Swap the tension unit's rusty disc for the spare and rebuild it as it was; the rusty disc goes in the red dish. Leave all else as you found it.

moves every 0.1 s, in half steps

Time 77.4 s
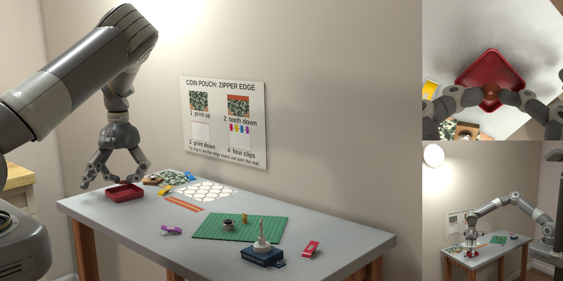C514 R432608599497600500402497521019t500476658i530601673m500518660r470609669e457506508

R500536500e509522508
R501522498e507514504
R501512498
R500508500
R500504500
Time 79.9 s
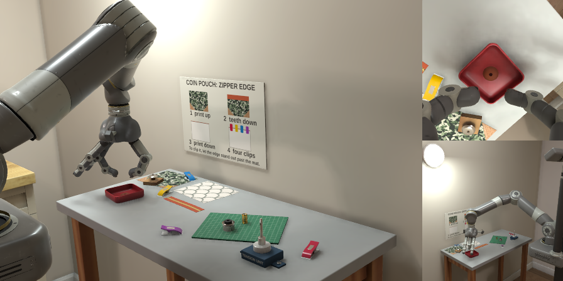C514 R434603601497600501403497524032t500471658i530625657m500526661r470625657e456504508

R534470544498516499500e487514525
R544486562498522499500
R555496579500526500500
R556500577500526500500
R549502568501524498500
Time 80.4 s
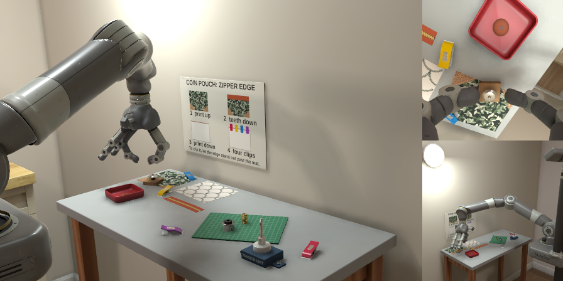C514 R447600620497600501411497545032t500471658i530625657m500526661r470625657e450513520

R538502552501518498500
R524500534501512498500
R513500517
R506500506
hold
hold
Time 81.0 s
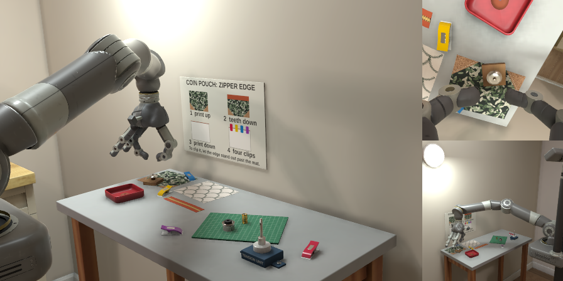C514 R452600626497600501414497551032t500471658i530625657m500526661r470625657e445520528

hold
R494506506t500496500m500504499
R491518511
R493532507m500504500
R499542502
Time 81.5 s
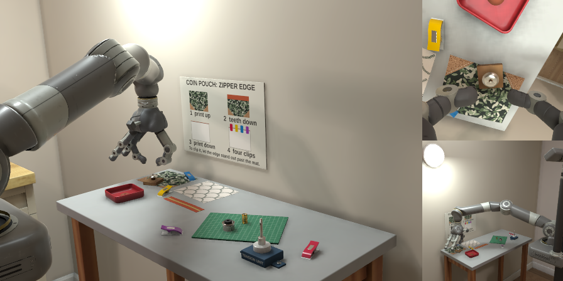C514 R450605628498600501414497551039t500468658i530625657m500530660r470625657e444523529

R501544498e514524500
R500542500
R502534501
R500522500
hold
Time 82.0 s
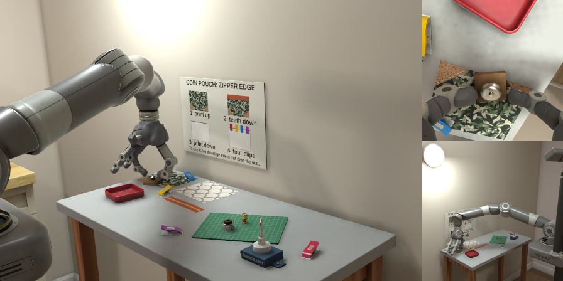C514 R450614628497600501414497551040t500467658i530625657m500531660r470625657e446528530

R501502498
hold
hold
Rt500506500m500496500
R499500502t500507500m500495500
Rm500495500
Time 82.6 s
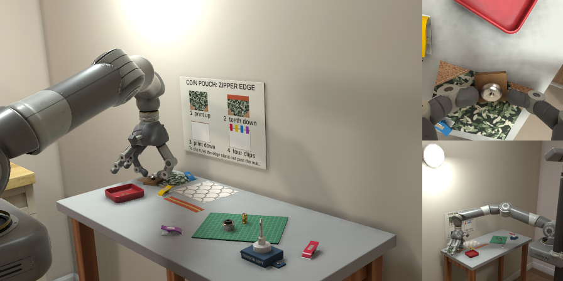C514 R451614628497600501414497551034t500471658i530625657m500528660r470625657e446528530

Rm500495500
Rt500502500m500495500
Rt500502500m500495500
Rt500503500m500495500
Rt500503500m500495500
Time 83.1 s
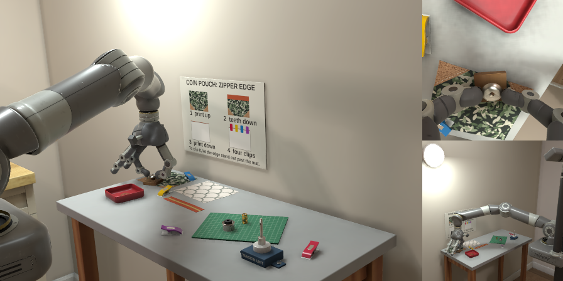C514 R450614628498600501414497551024t500475658i530625657m500521660r470625657e446528530

Rt500500499m500498499
R500500500t500501498i500495504m500496497r500496504
Ri500493506r500493506
Rt500503499i500493506m500496499r500493506
Ri500492506r500492506
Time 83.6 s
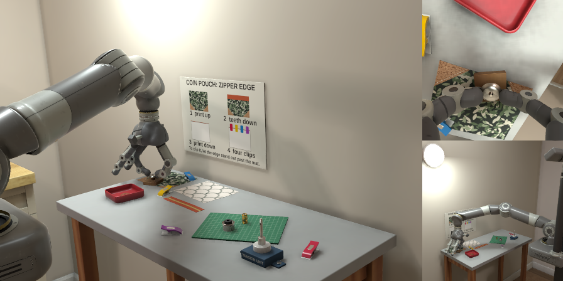C514 R450614628498600501414497551020t500476657i530619662m500519659r470619662e446528530

Ri500492506r500492506
Ri500492506m500496499r500492506
Ri500492505r500492505
Rt500503499i500493505r500494504
hold
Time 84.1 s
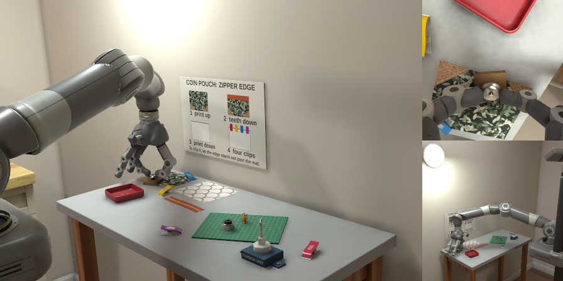C514 R450614628498600501414497551019t500476657i530607670m500519660r470607670e446528530

Ri500496502r500496502
Ri500499500
hold
R500500500i500498501r500497502
R500494500
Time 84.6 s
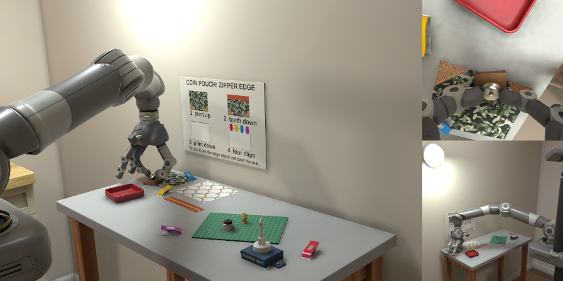C514 R450614628498600501414497551019t500476657i530605671m500519660r470603672e446528530

R500484500
R500466500i500497501m500495498r500499500
R501452498
R505446489500502500500
R513444475r500499500
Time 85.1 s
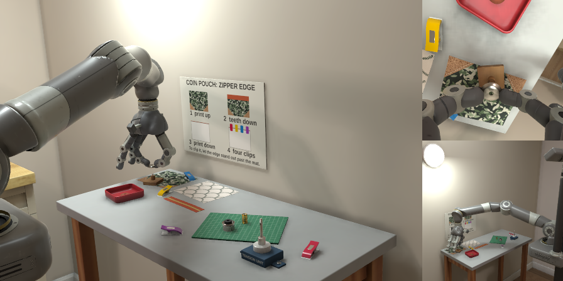C514 R451606628498600502414497551019t500476657i530600674m500519660r470601674e445522528

R522444453500502500500
R534448429500502500500e548440431
R545462408499504502500
R552478393499506502500
R554490386499506502500
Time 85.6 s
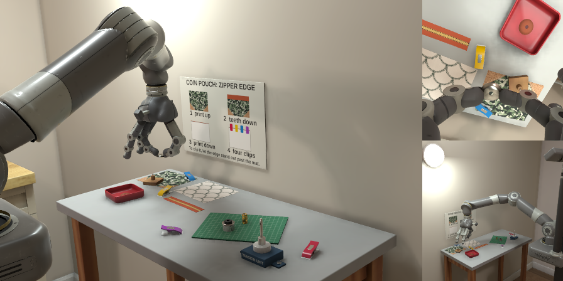C514 R461593606498600502416497555019t500476657i530600674m500518660r470600674e458505508

R556496384499506502500e545458396
R557500385499508502500e537464398
R557502385499508502500e526466401
R555500386497510501500e518468403
R556498387497512501500
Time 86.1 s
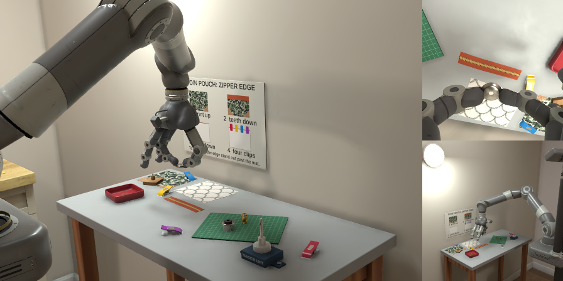C514 R477592574498600503421497561019t500476657i530600674m500518660r470600674e466494479

R556500387499512502500
R555500386499512502500
R556500387497512501500e495480412
R556500387498510499500e492484415
R556500387500510500500e487484419
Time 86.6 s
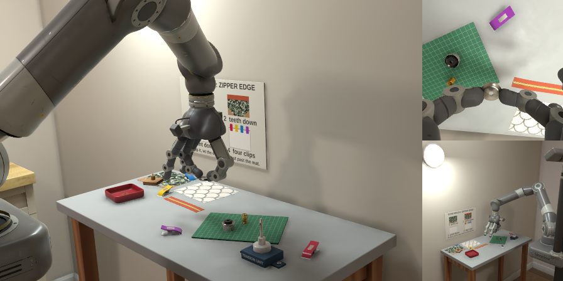C514 R492592542498600503428497569019t500476657i530600674m500518660r470600674e465487453

R555500388499510502500e484486424
R553500387497508501500e482490430
R556500387498506499500e479492431
R556500387498506499500e479494435
R554500390499506502500e481498443
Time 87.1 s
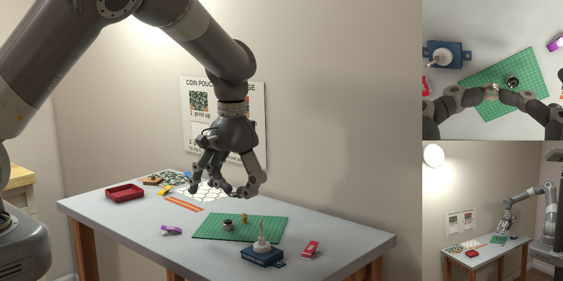C514 R508592510498600503433497574019t500476657i530600674m500518660r470600674e460484432

R547500405499504502500e485500453
R537502422498504499500e487502464
R525508448
R515514469
R507518488
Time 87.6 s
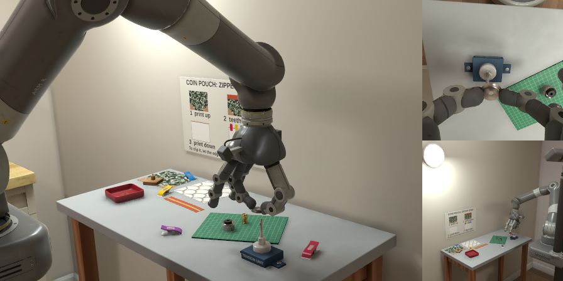C514 R517594491498600503435497576019t500476657i530600674m500518660r470600674e457485422

R502516497
R500510500
hold
hold
hold
R499502502
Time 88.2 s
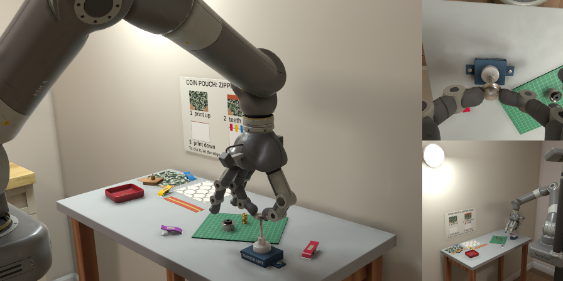C514 R517596491498600502435497576019t500476657i530600674m500518660r470600674e458486422

R502506501
R502508501
R502508501
R500508500
R501506498
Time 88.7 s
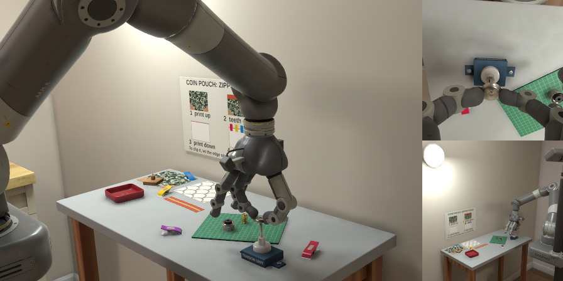C514 R517598491498600502435497576019t500476657i530600674m500518660r470600674e459487423

R501506498
R500506500
R499508502
R498508499
R498510499
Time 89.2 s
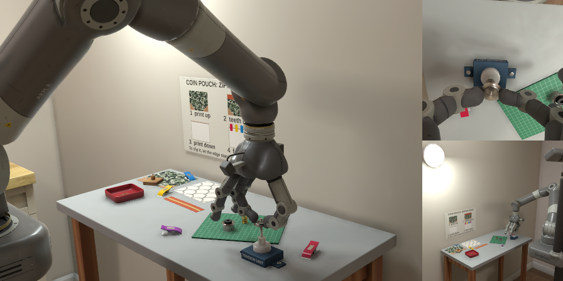C514 R517601491498600502435497576019t500476657i530600674m500518660r470600674e460488423

R500510500
R500510500
R500510500
R499510502
R499510502
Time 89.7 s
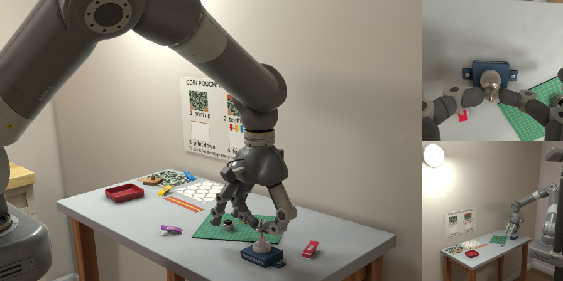C514 R517604491498600502435497576019t500476657i530600674m500518660r470600674e461489423

R500510500
R500510500
R500510500
R500510500
R500510500
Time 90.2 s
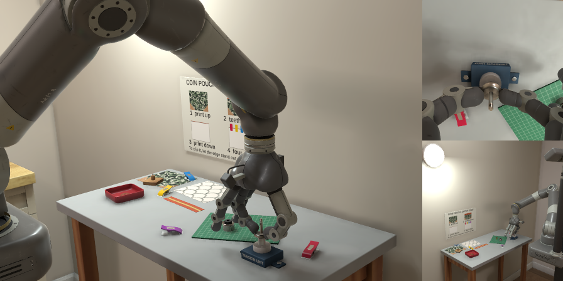C514 R517607491498600502435497576019t500476657i530600674m500518660r470600674e463490423

R500510500
R500508500
R500506500
R500504500
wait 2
Rt500501500m500497499
Rt500500501m500499500
Rt500498500m500502500
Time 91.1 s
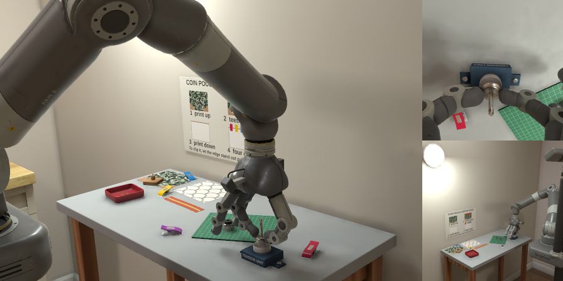C514 R518608491498600502435497576019t500476657i530600674m500518660r470600674e463491423

Rt500497500m500503500
Rt500495500m500505500
Rt500494500i500507496m500507500r500507496
Rt500497500i500514492r500514492
Ri500519488r500516490
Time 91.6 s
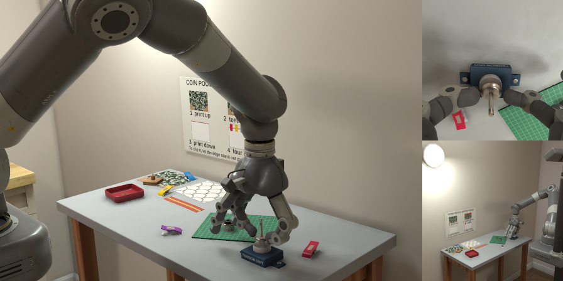C514 R517608491498600502435497576030t500471658i530603672m500524660r470603672e463491423

Ri500516489r500514491
Ri500511492r500512491
R500496500i500506495
R500488500i500503497r500505496e497500493
R498472499
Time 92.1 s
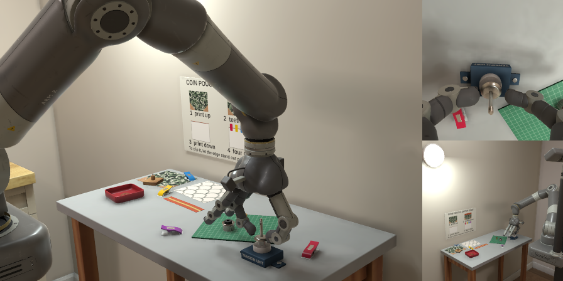C514 R517607491498600502435497576033t500471657i530622659m500527660r470623658e463491423

R500456500i500503497
R500448500i500505496r500500499
R500446500
R497454505i500503497r500501499
R493468519r500503497
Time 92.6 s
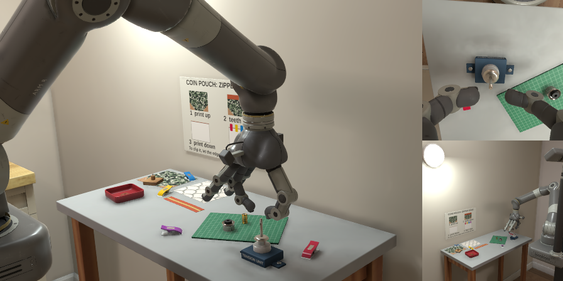C514 R517594491499600503435497576033t500471658i530625657m500527660r470621661e457485423

R485482540r500503497
R475494562r500505496e513500529
R466504585r500503497e521506541
R458510606e528508557
R457522607r500504496e531514564
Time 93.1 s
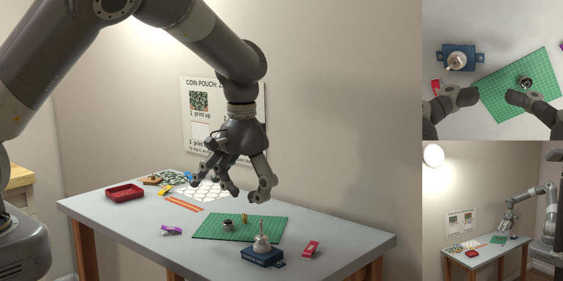C514 R509593511498600502435497576033t500471658i530625657m500527660r470621661e461485433

R461536593r500503497e533520561
R471546569e532526548
R481546545
R491540523r500503497
R496526510
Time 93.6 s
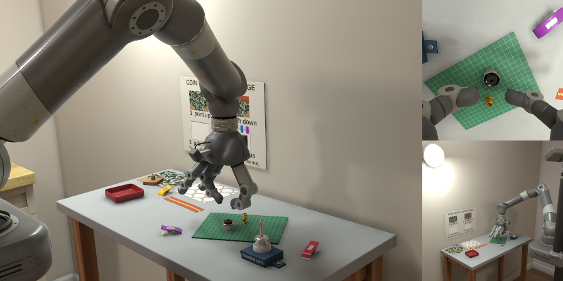C514 R503604528498600502435497576033t500471658i530625657m500527660r470619662e469491446

R499514502r500503497
Rr500503497
Rr500503497
hold
hold
R501504498t500497500m500503500
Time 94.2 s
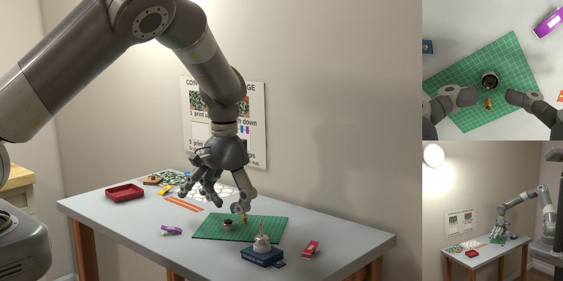C514 R502606529498600502435497576033t500471658i530625657m500527660r470616665e469492446

R501510498
R501518498m500503500
R500524500r500506495
R500526500
R500524500
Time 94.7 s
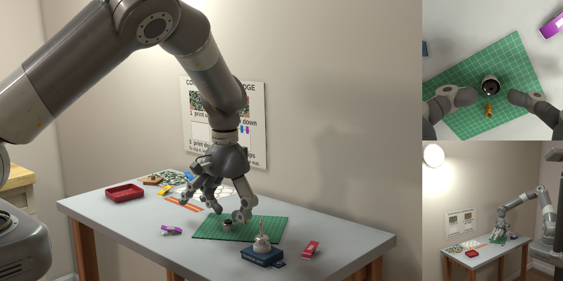C514 R503611528498600502435497576039t500468657i530625657m500530660r470617663e471494447

R498518499r500505496
R500512500r500505496
R500506500r500505496
Rr500504496
hold
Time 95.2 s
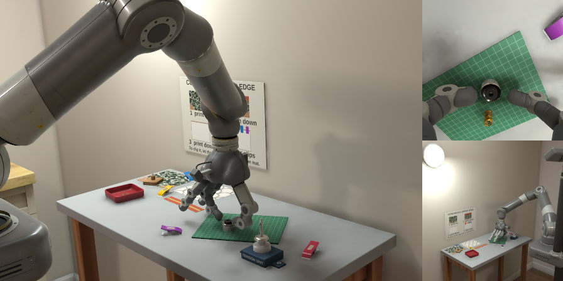C514 R502614528498600502435497576039t500468657i530625657m500530660r470623659e472495447

Rr500503497
Rt500505500m500496500r500503497
Rm500495500
Rt500505500m500495500
Rt500503500m500495500
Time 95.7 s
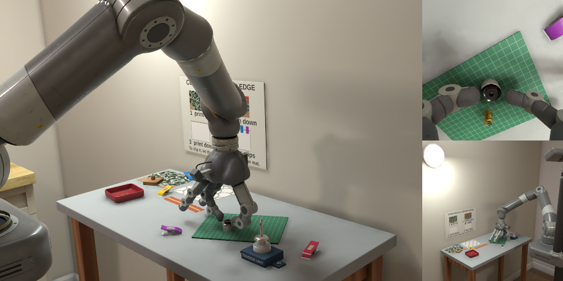C514 R502614528498600503435497576031t500472657i530625657m500526660r470621660e472495447

Rt500503500m500495500
Rm500495500
Rt500503500m500495500
Rt500503500m500495500
Rt500504500m500495500
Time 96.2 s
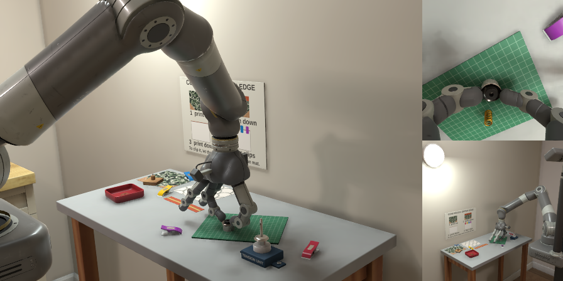C514 R502614528498600503435497576022t500475658i530625657m500520660r470621661e472495447

Rt500500499i500499501m500498499
Rt500502498i500494505m500495497r500500499
Ri500493506r500496503
Ri500492506r500495504
Ri500492506r500496503
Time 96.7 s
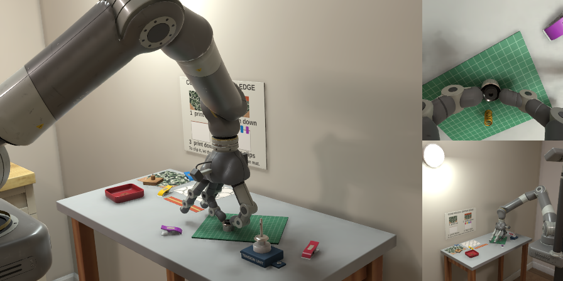C514 R502614528498600502435497576021t500475658i530619661m500519660r470615665e472495447

Ri500492506r500498501
Rt500502499i500492505
Ri500492505r500501499
R500498500i500492505
R500492500i500493504m500496498
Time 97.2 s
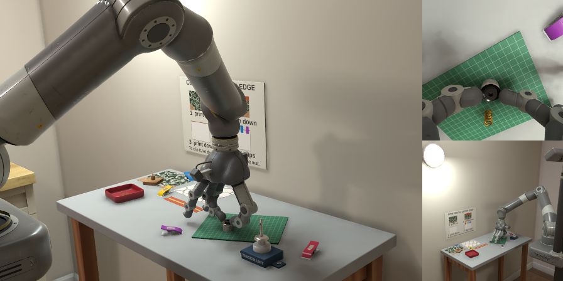C514 R502614528498600502435497576021t500474658i530606670m500519660r470606671e472495447

R500484500i500494504
R500468500
R501454498e486484489
R505446489
R511442474
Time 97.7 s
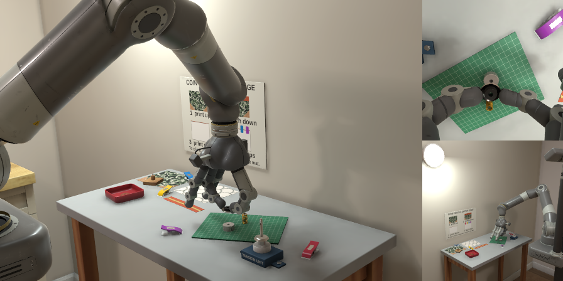C514 R503604527499600503435497576021t500474658i530601674m500519660r470606671e468491444

R520442449
R530450425
R538466404e472484438
R542480394e476492436
R541492400e479496447
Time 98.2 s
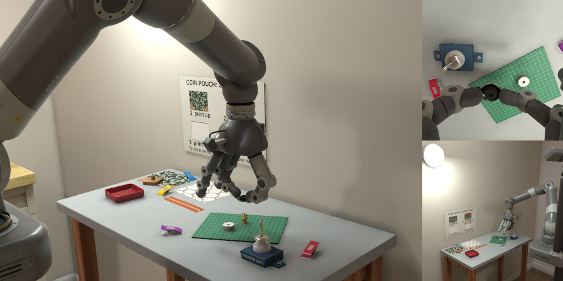C514 R510593508499600503435497576021t500474658i530600674m500519660r470606671e460485430

R533498417e483500459
R522504441
R515508465
R507512485
R502510497
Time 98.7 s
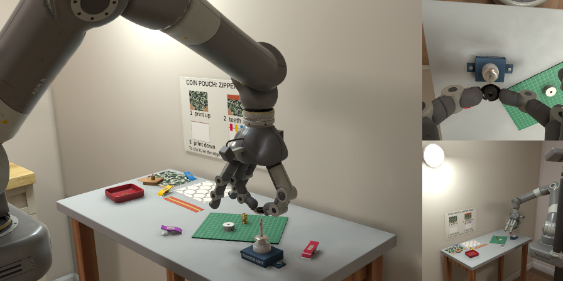C514 R517594491498600503435497576021t500474658i530600674m500519660r470606671e457485422

R500506500
hold
hold
hold
R499502502
R499506502
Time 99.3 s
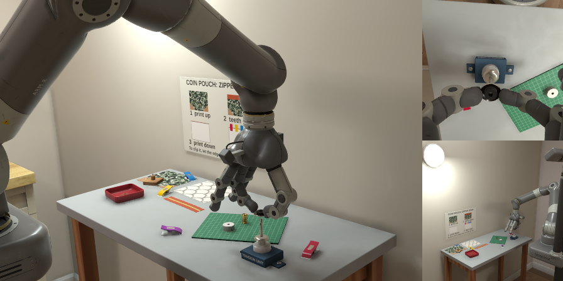C514 R517595491498600502435497576021t500474658i530600674m500519660r470606671e458486423

R497508501
R498508499
R500506500
R500506500
R500506500
